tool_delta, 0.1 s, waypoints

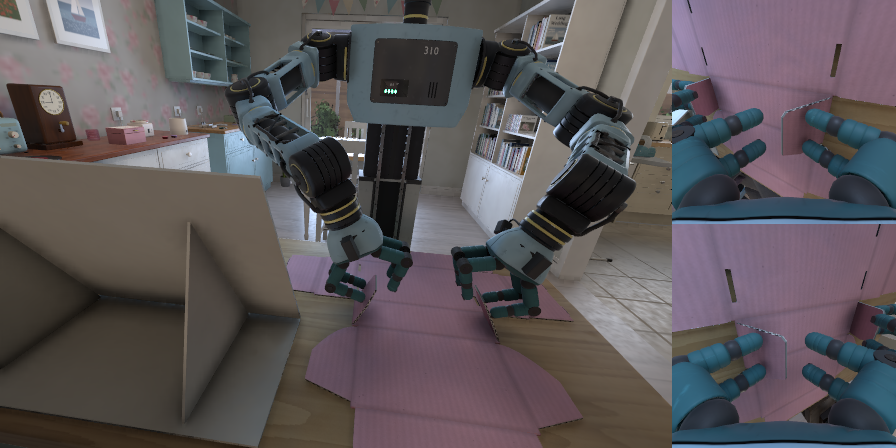R 85 283 407, 47 88 -6, 87 -47 -11, 37, tips 19 -26 111, 19 26 111, -19 26 111, -19 -27 111. L 227 282 389, -47 88 5, 87 48 -11, 36, tips 19 27 111, 19 -26 111, -19 -26 111, -19 27 111. Base. Camera 323, 2 38 92, 100 -5 0

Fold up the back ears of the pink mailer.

R510459450517501500499t500501500i500500500m500500500r500500500 L510542450483500500501t500499499i500500500m500500500r500500500 B501500500
